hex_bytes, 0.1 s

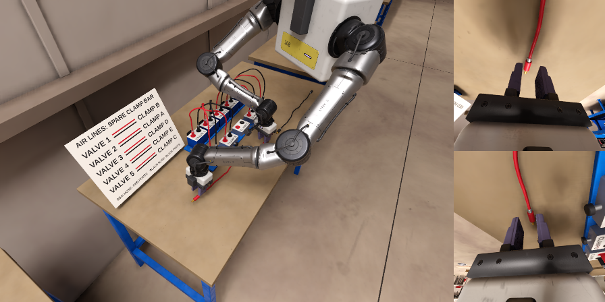R 190 829 906, 7 99 7, -68 0 73, 26. L -103 830 601, -7 99 -8, 77 0 -64, 26. Base. Camera 885, 1 71 70, 100 -1 0

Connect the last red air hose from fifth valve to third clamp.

7DA80B8507FB7FF7E4B867DA7F385E80680083AB84800800800
